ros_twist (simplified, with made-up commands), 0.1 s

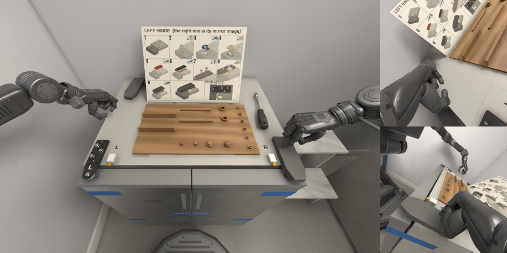R 415 -330 43, -7 26 -96, 3 97 26, 0, tips 21 44 80, 17 51 125, 6 43 75, -10 40 66, -22 39 59. L 554 316 45, 5 -4 -100, -87 49 -6, 6, tips 17 -32 107, 18 -63 108, 6 -43 74, -10 -40 66, -21 -39 60. Base. Head 0 43. Camera 128 0 467, 65 0 -76, 0 -100 0

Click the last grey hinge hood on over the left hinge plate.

right_twist: {linear: {x: -0.056, y: -0.021, z: 0.128}, angular: {x: -0.26, y: -0.08, z: 0.00}}
right_gripper: {position: 0.000}
right_thumb: {thumb_x: 0.000, thumb_y: 0.000, thumb_z: 0.000}
right_index: {index_x: 0.000, index_y: -0.009, index_z: -0.005}
right_middle: {middle_x: 0.000, middle_y: 0.000, middle_z: 0.000}
right_ring: {ring_x: 0.000, ring_y: 0.000, ring_z: 0.000}
right_little: {little_x: 0.000, little_y: 0.000, little_z: 0.000}
left_twist: {linear: {x: 0.237, y: -0.039, z: -0.002}, angular: {x: 0.02, y: 0.08, z: 0.45}}
left_gripper: {position: 0.006}
left_thumb: {thumb_x: 0.000, thumb_y: 0.000, thumb_z: 0.000}
left_index: {index_x: 0.000, index_y: 0.000, index_z: 0.000}
left_middle: {middle_x: 0.000, middle_y: 0.000, middle_z: 0.000}
left_ring: {ring_x: 0.000, ring_y: 0.000, ring_z: 0.000}
left_little: {little_x: 0.000, little_y: 0.000, little_z: 0.000}
cmd_vel: {linear: {x: 0.000, y: 0.000}, angular: {z: 0.00}}
head: {pan: 0.00, tilt: 0.00}
